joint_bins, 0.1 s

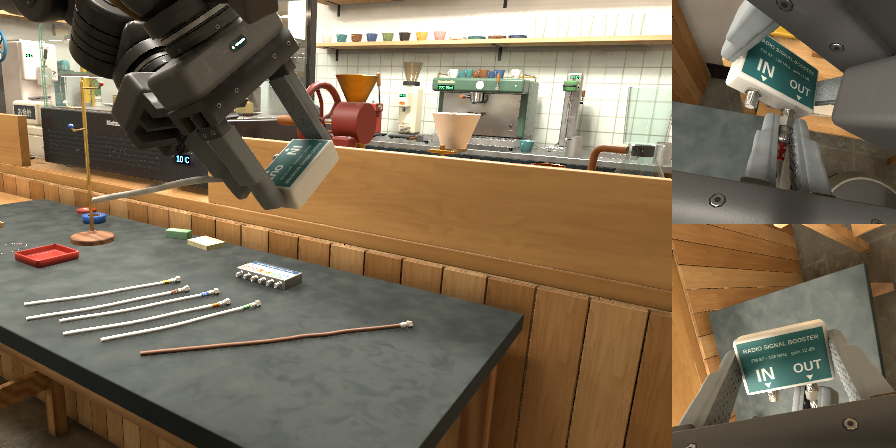R joints 143 0 -121 125 -69 9 118, 489 -136 295, 51 -30 -81, -85 0 -53, 69. L joints 106 20 -98 111 -31 5 -83, 481 -91 278, 6 -78 -63, -100 0 -9, 11. Torso joints 694. Camera 130 -407 352, 82 52 -23, 54 -84 4

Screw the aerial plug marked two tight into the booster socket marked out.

128 128 128 128 128 128 128 138 128 128 128 128 128 128 128 48 128
